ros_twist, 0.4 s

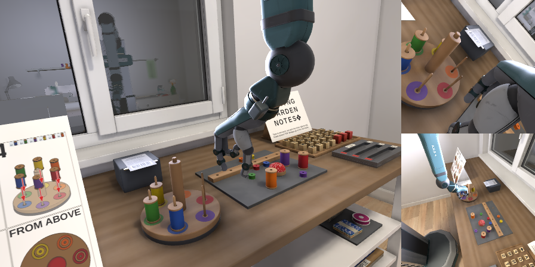R 493 166 114, 0 1 -100, 95 32 0, 23, tips 15 20 125, 15 73 125, 6 43 74. Base. Camera 97 427 323, 87 -42 -26, -45 -89 -9

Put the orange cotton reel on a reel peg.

twist: {linear: {x: 0.047, y: -0.209, z: -0.042}, angular: {x: 0.00, y: 0.01, z: -0.45}}
gripper: {position: 0.023}
thumb: {thumb_x: 0.000, thumb_y: 0.000, thumb_z: 0.000}
index: {index_x: 0.000, index_y: 0.000, index_z: 0.000}
middle: {middle_x: 0.000, middle_y: 0.000, middle_z: 0.000}
cmd_vel: {linear: {x: 0.000, y: 0.000}, angular: {z: 0.000}}
